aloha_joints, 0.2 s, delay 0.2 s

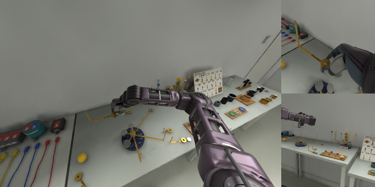R joints 72 44 -72 119 56 -67 73, 491 -29 234, -7 37 -93, 99 17 0, 16, tips 13 17 105, 13 56 105, 5 37 53, -9 36 47, -18 35 43. Torso joints 704. Base. Camera 131 -35 636, 72 -29 -63, -38 -93 0
[1.262, 0.768, -1.255, 2.077, 0.979, -1.166, 1.267, 0.20, 0.013, 0.017, 0.105, 0.013, 0.056, 0.105, 0.005, 0.037, 0.053, -0.009, 0.036, 0.047, -0.018, 0.035, 0.043, 0.704, 0.000, 0.000, 0.000]

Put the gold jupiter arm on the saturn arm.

[1.142, 1.078, -1.248, 2.234, 1.096, -0.966, 1.014, 0.01, 0.014, 0.034, 0.100, 0.015, 0.039, 0.100, 0.005, 0.037, 0.053, -0.009, 0.036, 0.047, -0.018, 0.034, 0.044, 0.704, 0.000, 0.000, 0.000]
